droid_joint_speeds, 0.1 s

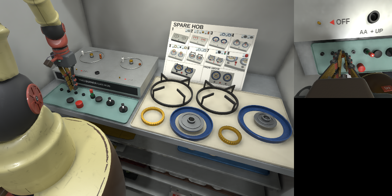R joints -26 14 41 97 1 28 33, 474 219 864, -1 0 -100, -14 -99 0, 9. Torso joints 250. Base. Camera -120 -295 1381, 73 17 -66, 22 -98 -1

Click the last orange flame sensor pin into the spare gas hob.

[0.01, -0.20, -0.10, 0.09, 0.00, 0.20, 0.00, 1.00, 0.000, 0.000, 0.000, 0.00]
